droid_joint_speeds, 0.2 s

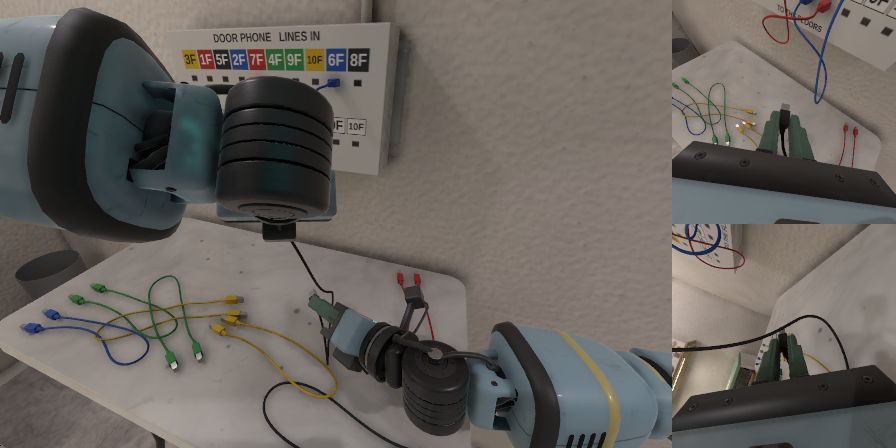R joints 109 32 -96 116 -8 -43 -43, 569 40 851, 72 67 -20, 33 -57 -75, 12. L joints 153 22 -97 111 65 -97 -85, 573 92 1022, 76 22 -61, 21 -97 -9, 14. Torso joints 281. Base. Head 2 31. Camera 242 3 1205, 86 3 -51, 3 -100 0

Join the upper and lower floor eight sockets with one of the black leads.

[-0.34, -0.28, 0.39, -0.47, -0.27, -0.11, 0.39, 1.00, 0.10, 0.06, 0.32, -0.21, 0.28, 0.23, -0.55, 1.00, 0.000, 0.002, 0.000, 0.00, 0.00, 0.00]
